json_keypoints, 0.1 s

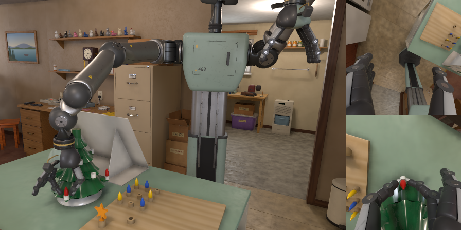R 639 -475 76, -2 -5 -100, 6 -100 5, 20, tips 0 -20 145, 23 84 142, 0 18 147, -23 89 140. L 511 195 501, 0 0 -100, 0 -100 0, 126, tips 0 76 145, 23 -74 147, 0 -74 147, -23 -74 147. Base. Camera 1304 -84 471, -98 -9 -20, -9 100 2
{"right": {"points": [641.2, -469.4, 195.6, 637.4, -455.1, 74.8, 640.0, -495.3, 76.7], "thumb": [0.0, -20.1, 145.2], "index": [23.0, 84.2, 142.0], "middle": [0.0, 18.0, 147.1], "ring": [-23.0, 88.6, 140.3]}, "left": {"points": [511.2, 195.1, 621.3, 510.9, 122.1, 501.3, 510.9, 268.2, 501.4], "thumb": [0.0, 75.7, 144.9], "index": [23.0, -74.0, 146.6], "middle": [0.0, -74.0, 146.6], "ring": [-23.0, -74.0, 146.6]}, "base": [0.0, 0.0, 0.000]}

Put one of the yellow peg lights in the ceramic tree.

{"right": {"points": [641.0, -469.8, 195.8, 637.0, -452.0, 74.9, 640.0, -499.0, 77.1], "thumb": [0.0, -23.5, 145.1], "index": [23.0, 98.7, 132.5], "middle": [0.0, 21.1, 147.1], "ring": [-23.0, 99.2, 132.3]}, "left": {"points": [510.8, 195.0, 621.4, 510.7, 122.0, 501.4, 510.6, 268.1, 501.5]}, "base": [0.1, -0.1, 0.000]}
